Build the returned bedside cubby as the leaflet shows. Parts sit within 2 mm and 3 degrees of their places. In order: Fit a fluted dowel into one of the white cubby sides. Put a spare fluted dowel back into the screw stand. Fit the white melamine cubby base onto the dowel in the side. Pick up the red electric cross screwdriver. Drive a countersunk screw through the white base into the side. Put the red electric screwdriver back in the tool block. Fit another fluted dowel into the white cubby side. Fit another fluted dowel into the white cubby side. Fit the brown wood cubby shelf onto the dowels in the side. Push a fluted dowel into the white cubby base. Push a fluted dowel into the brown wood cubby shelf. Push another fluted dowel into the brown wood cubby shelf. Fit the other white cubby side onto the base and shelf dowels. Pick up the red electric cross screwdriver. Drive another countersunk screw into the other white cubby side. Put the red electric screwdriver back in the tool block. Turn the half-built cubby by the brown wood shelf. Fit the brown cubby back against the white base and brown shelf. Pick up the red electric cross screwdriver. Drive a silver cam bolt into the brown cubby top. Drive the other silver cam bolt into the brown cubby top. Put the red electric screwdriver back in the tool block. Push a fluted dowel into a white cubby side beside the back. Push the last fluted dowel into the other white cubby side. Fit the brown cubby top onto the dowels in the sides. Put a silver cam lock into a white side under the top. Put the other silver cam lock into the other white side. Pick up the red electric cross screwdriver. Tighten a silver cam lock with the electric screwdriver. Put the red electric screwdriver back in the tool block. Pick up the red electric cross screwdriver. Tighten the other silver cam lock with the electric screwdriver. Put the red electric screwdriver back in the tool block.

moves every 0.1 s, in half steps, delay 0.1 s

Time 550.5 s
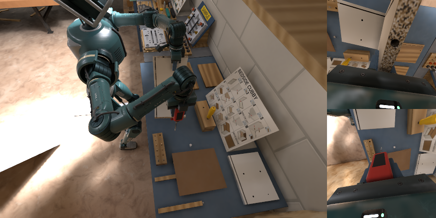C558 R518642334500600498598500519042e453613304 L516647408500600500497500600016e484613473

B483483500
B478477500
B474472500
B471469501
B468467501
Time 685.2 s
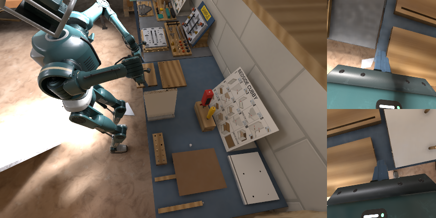C558 R471712437536593502514497401000e468615377 L461715503535593503515497401000e392630548

R500460500 L500458500
R500468500 L500466500
R500478500 L502478499
R500488500 L500488500
R500496500
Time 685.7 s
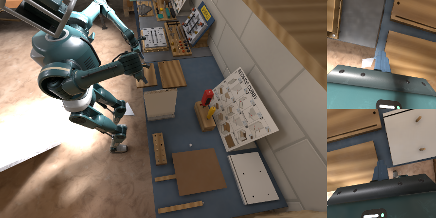C558 R471704436536593502514497401000e467609376 L461707503535594503515497401000e389628549

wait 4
L501500502
hold
hold
R501500502
hold
hold
R498494501 L500494500
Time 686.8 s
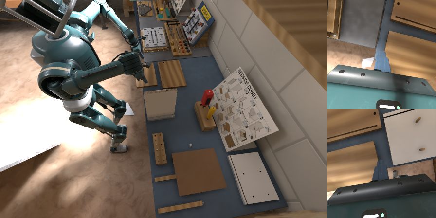C558 R471704437536593502514497401000e467609376 L461707504535594503515497401000e389628549

R498484501 L500484500
R500462500 L500462500
R500438500 L501438497
R500414500e489446477 L499416498
R500398500e483436474 L500400500
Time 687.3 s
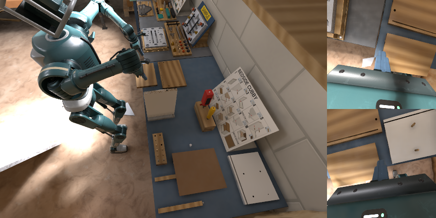C558 R471691437536593502514497401000e466601372 L461694504535593503515497401000e385626549

R500392500e480438471 L500392500
R500392500e479446470 L499390498
R500390500500502500500e478450472 L500390500
R501390502e477452475 L500392500
R501396502e477458479 L502394499
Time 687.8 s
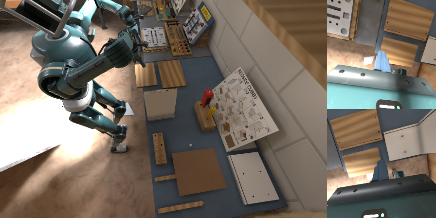C558 R471658437536593502514497401000e460586364 L461661504535593503516497401000e383620549

R500404500e477464481 L502396499
R500422500e482472488 L500410500
R500446500e486480493 L500432500
R503470501 L502458499
R503488501 L502480499
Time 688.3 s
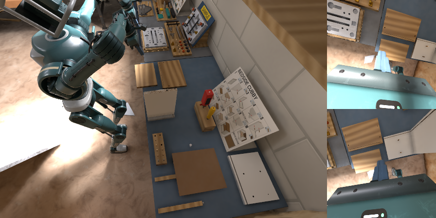C558 R471643437536593502514497401000e456579361 L461643504535594503516497401000e387614548

hold
hold
hold
B497501500
B489505500
B478509500
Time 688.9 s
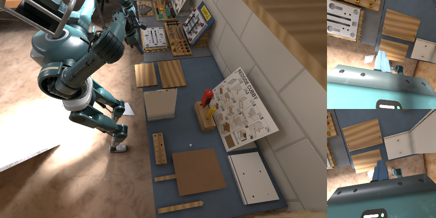C558 R468643437535593502514497401000e454579362 L459642504535594503516498401000e385614549

L494498502 B466514500
B456518500
B449521501
B444523501
B442525500
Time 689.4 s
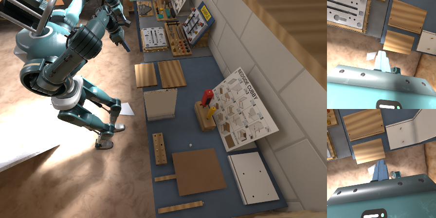C558 R444642444536593502514497401000e428579368 L434642510535594503516498401000e360614555

B442525500
B444523500
B449520501
L502500499 B457518501
B467514500
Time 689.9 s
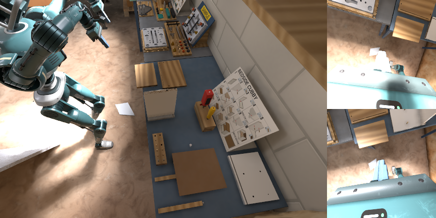C558 R413642451536593502514497401000e398579376 L403642518535593503516498401000e329614562

B478509500
R504502499 B489504500
hold
hold
hold
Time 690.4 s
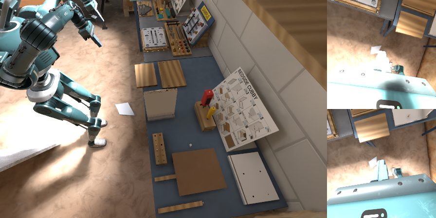C558 R407642453536593502514497401000e392579377 L397642520535594503516498401000e323614564

hold
hold
hold
hold
R503504501497498499540
R505510502494496496540
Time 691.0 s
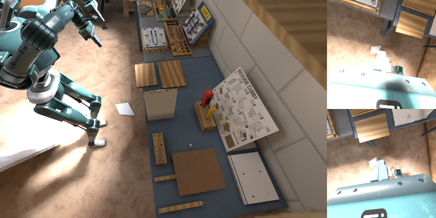C558 R407642453536593502515496401000e392579378 L397642520535594503516498401000e323614564

R513522501487490488540
R521534504479484480538
R529546508472476472500
R533554508466472468500
R536558509463470467500
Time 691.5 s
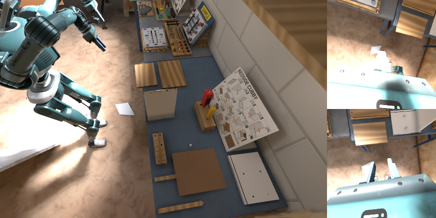C558 R412651454552585492526475407044e391581389 L397642520535594503516498401000e323614564

R537558511464470465500e486514574
R537556511464470465500e486520574
R535556512463470465500e502546566
R536556514463470467500e522574549
R536558514463470467500e526588539
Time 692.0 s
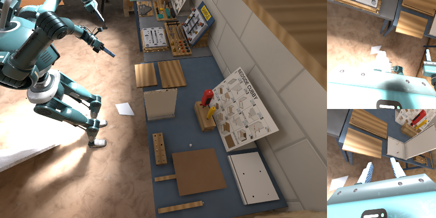C558 R422667457579560485535437431050e391591407 L397642520535594503516498401000e323614564

R535556516463470465500e524594533
R531556518464470465500e519596527
R531558518464470465500e514594520
R531558518463470465500e511598513
R530558520463470465500e509598505
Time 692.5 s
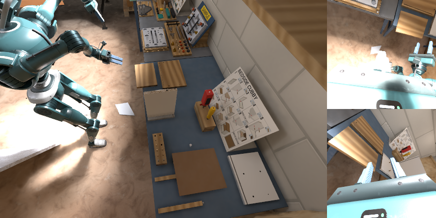C558 R432684463597524497522407470050e396617414 L397642520535594503516498401000e323614564

R529560519465470467500e504594499 Le498500501
R524564516469474471500e500590494
R518564512474480478500e496584491
R512556508483486485500e495572487
R506544504493492492500e496556484
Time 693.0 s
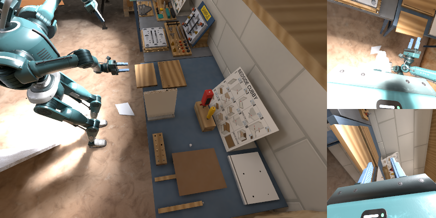C558 R438699467599502514503400496050e396641413 L397642520535594503516498401000e323614564

R504528499e499536486
R501514497e501518487
Re501506493
hold
hold
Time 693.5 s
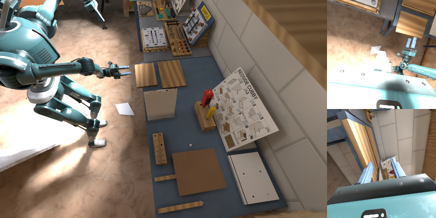C558 R438704467599500516501400498050e395646411 L397642520535594503516498401000e323614564

hold
hold
R503506501
R505514502e497522493
R510534503e491546484
R516552502e484566481
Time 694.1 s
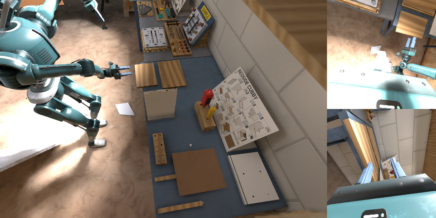C558 R440708467599500515501400498050e394651409 L397642520535594503516498401000e323614564

R519560503e474574482
R520556503499500498500e467570487
R525542503e471554492
R530524505e479536496
R542510507e485522500
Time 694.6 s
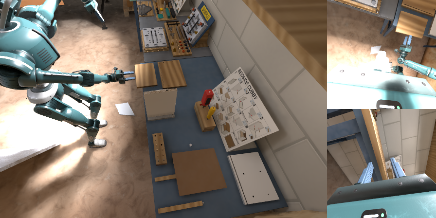C558 R447720468599499515500400498050e387667406 L397642520535594503516498401000e323614564

R547502509e486516503
R542500509e485516506
R533500506500498500460e487514505
R519500503500498500460e490510502
R509500501500500500460e496506500
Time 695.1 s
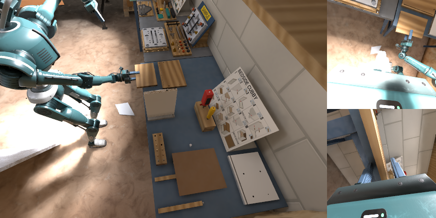C558 R456720469599499515499400498040e383671408 L397642520535594503516498401000e323614564

R503500501500500500460e499504498
Re501502497
R500498500
R497494499
R495482498e513498478
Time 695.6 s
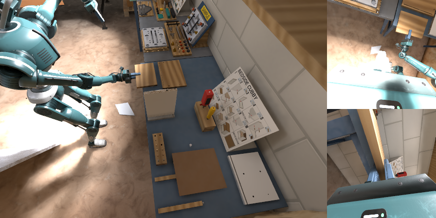C558 R457720469599500515500400498016e384671407 L397642520535594503516498401000e323614564

R491466499e520494468
R488452498e527484466
R487446499
R490452497
R493464499
